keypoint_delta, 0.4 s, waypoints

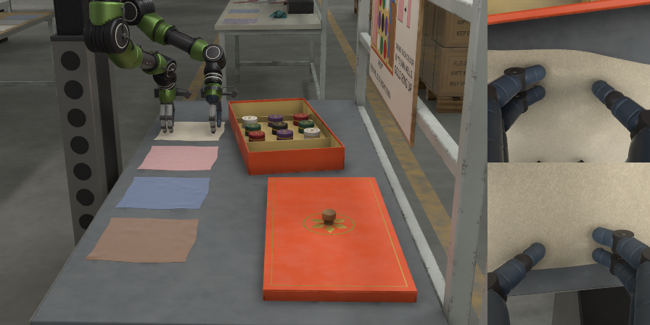R -272 660 2215, 0 100 -1, -8 -1 -100, 47, tips 0 -32 145, 12 31 147, -12 31 147. L -114 659 2202, 0 100 2, -8 2 -100, 46, tips 0 32 145, 12 -31 147, -12 -31 147. Base. Camera 1480, -1 34 94, 100 2 0

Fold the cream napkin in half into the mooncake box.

R500504499499499496500499505t500500499i500501500m500500500 L500503499499499496500499505t500499500i500500500m500499500 B500499500
